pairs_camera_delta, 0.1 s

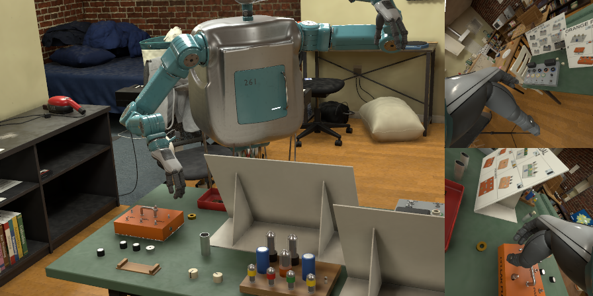R -148 136 1879, 4 95 31, 49 25 -84, 33, tips 15 23 124, 23 71 125, 6 71 125. L 533 -336 1952, 6 95 31, -41 -26 88, 96, tips 15 12 123, 21 -106 124, 4 -106 125. Base. Camera 807, -6 -95 -31

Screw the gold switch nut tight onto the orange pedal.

R: position x=+27 y=+0 z=+14 rotation rx=-0.8 ry=-22.8 rz=-8.3 grip=-1 thumb thumb_x=+0 thumb_y=+0 thumb_z=+0 index index_x=+1 index_y=-1 index_z=+1 middle middle_x=+0 middle_y=+0 middle_z=+0 | L: position x=+0 y=+0 z=+0 | base forward=+0 left=+0 turn_left=+0.0
